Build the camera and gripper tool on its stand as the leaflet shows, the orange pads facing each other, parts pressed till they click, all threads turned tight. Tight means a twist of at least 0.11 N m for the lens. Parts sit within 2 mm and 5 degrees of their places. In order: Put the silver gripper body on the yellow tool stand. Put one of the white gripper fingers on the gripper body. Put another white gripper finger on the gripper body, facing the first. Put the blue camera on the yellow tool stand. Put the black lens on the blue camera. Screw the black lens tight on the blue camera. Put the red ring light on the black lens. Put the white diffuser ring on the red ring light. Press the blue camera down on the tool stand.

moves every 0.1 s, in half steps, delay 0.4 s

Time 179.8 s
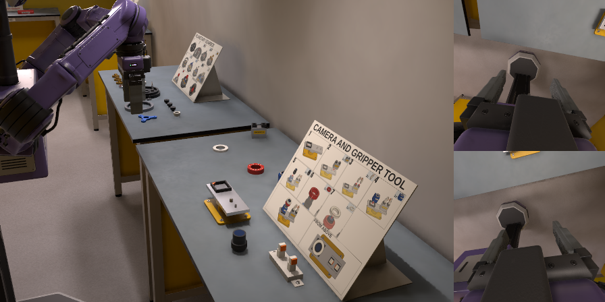C523 R442594539500600500534500406094e398579479 L429611619500600500534500406094e369563677

hold
B500500497
B501500488
B502500474
R499500498 L501500498 B503500459
L501500496 B504500447
R499500496 B504500437
R499500498 B505500429
L499500498 B505500422
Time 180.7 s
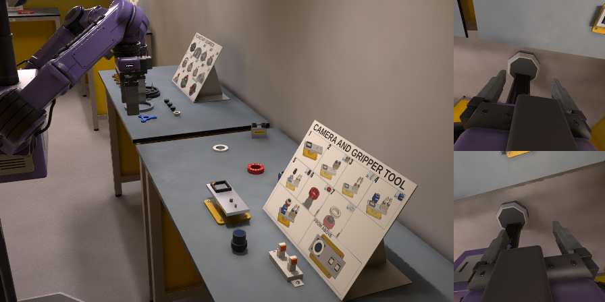C523 R439594533500600500529500404094e392579475 L432611613500600500529500404094e375563675

B506500418
R499500498 B506500415
B507500416
B506500418
B506500423
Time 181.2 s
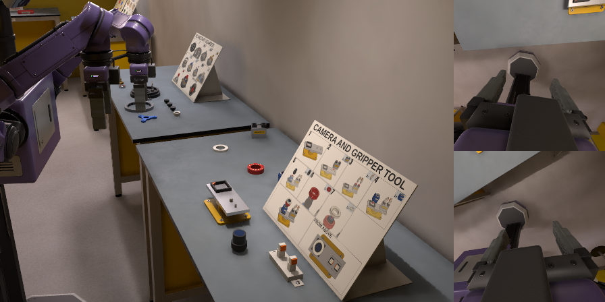C523 R427594510500600500508500400094e372579465 L437611590500600500508500400094e393563665

B505500430
B504500440
R501500502 L501500502 B503500451
B503500464
B502500477
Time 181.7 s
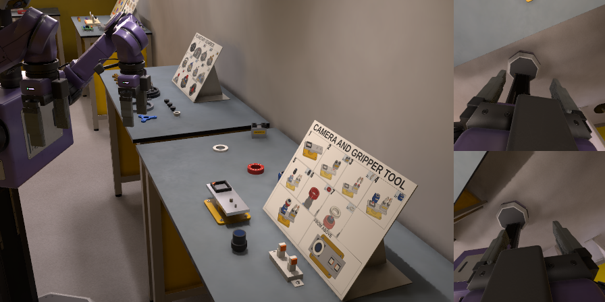C523 R405594486500600500480500402094e340579459 L437612561500600500480500402094e415563644

R503500503 B502500491
R505498504 L503500505 B507500501
R503498503 B517500509
B530500514
B542501519
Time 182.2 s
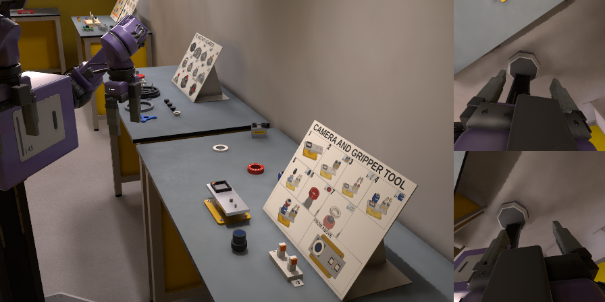C523 R392594477500600500467500406094e321579459 L434612546500600500467500406094e425563630

L509504497 B552501524
B560501527
R504500501 B567502529
R501500502 B571502532
B573502533
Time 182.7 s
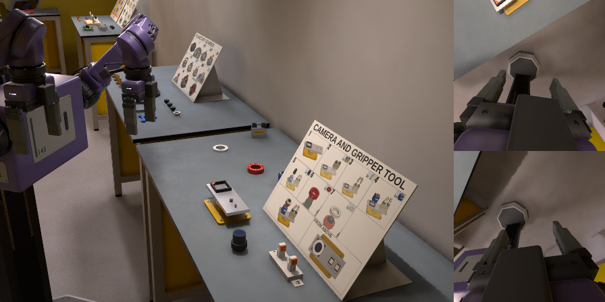C523 R409594476501600500471500404094e335579455 L447611547500600500471500404094e433563630

B572502532
L499500502 B569502532
B564502530
B557501525
B547501522
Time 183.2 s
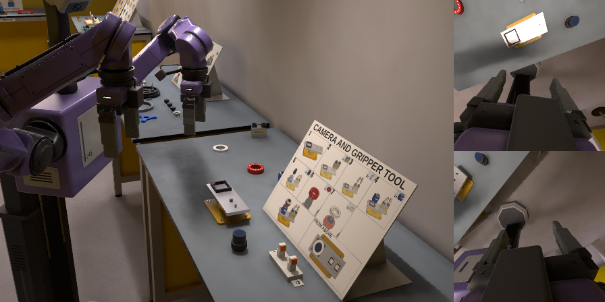C523 R453594475500600500481500402094e380579447 L484612550500600500481500402094e459563630

B536501516
B525501512
B513500505
hold
hold
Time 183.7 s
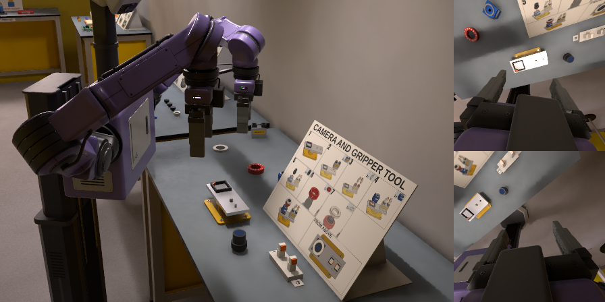C523 R491594478500600500490500400094e422579443 L514612555499600500490500400094e483563634

hold
R500500500
L504502499
hold
hold
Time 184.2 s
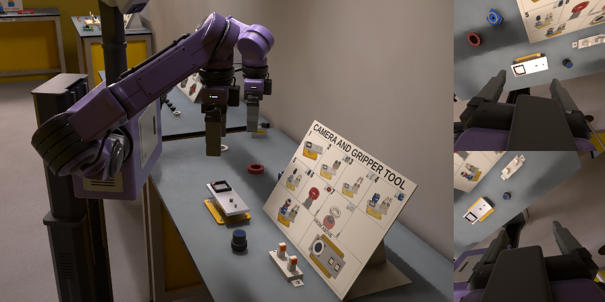C523 R495594479500600500491500400094e431579443 L518611556500600500491500400094e489563635

hold
L501504517500494500486
L506512537500488500500
L509524576500476500500
L510532605500466500500
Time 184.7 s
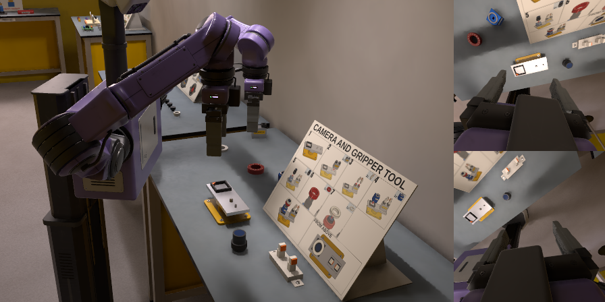C523 R496594479500600500492500400094e431579443 L518611556500600500492500400094e489563634

L512538633500456500500
L514542646500450500500
L517546653500450500500
L517548653502448501500
L515548653502448501500
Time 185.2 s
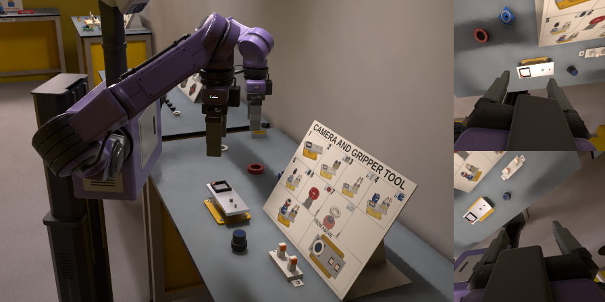C523 R496594479500600500492500400094e431579443 L520616569500600500506500400080e488565644

L515546653502448501500
L514546655502448501500
L516546655502450501500
L516546655502450501500
L517546653502448501500
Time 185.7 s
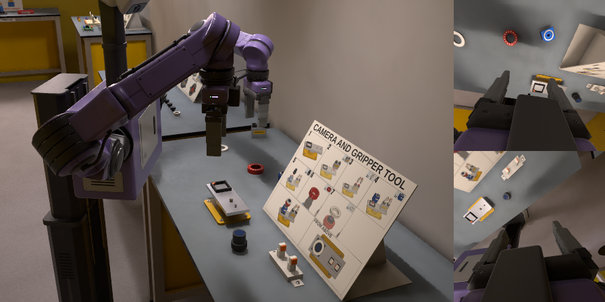C523 R496594479500600500492500400094e431579443 L523625601500600499542499409080e480573670

L517546653502448501500
L516548655502448501500
L516548655502448501500
L516548655504448501500
L516546655504448501500
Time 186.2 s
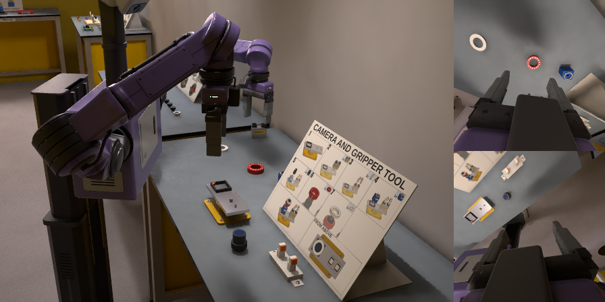C523 R496594479500600500492500400094e431579443 L527636636500600499575499434080e464589692

L517546653504450501500
L515550653502450501500
L515554644502452501500
L511564616502460501500
L507572581504472499500
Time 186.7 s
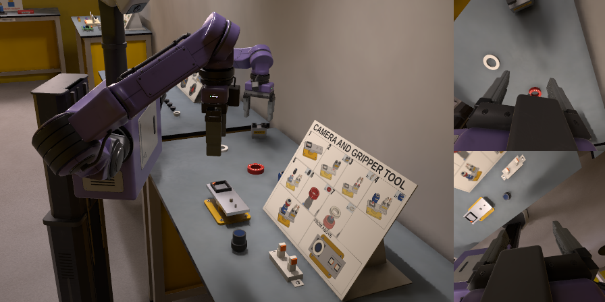C523 R496594479500600500492500400094e431579443 L530645665500600499593500463080e455602699

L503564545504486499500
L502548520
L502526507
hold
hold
